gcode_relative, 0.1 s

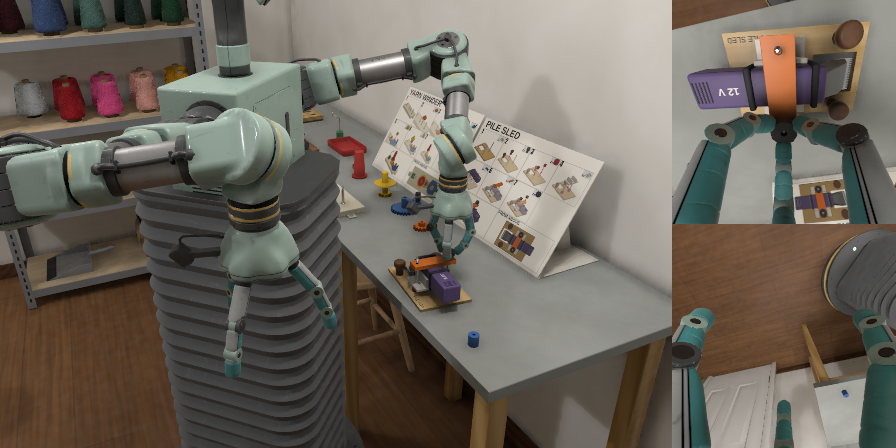R 327 -484 290, 0 0 -100, 0 100 0, 142, tips 0 -82 147, 71 41 147, -71 41 147. L 443 141 98, 0 0 -100, -90 43 0, 22, tips 0 19 146, 17 -9 146, -16 -10 146. Base. Camera 648 -1017 732, -34 83 -44, 93 37 -3

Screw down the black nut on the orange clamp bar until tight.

T2 G91 G1 X0.0 Y0.0 Z0.0 A0.0 B0.0 C1.1 S8.5
T2 M100 (thumb) 0.0 4.1 1.0
T2 M100 (index) 3.1 -4.0 1.1
T2 M100 (middle) -5.0 -2.0 1.1
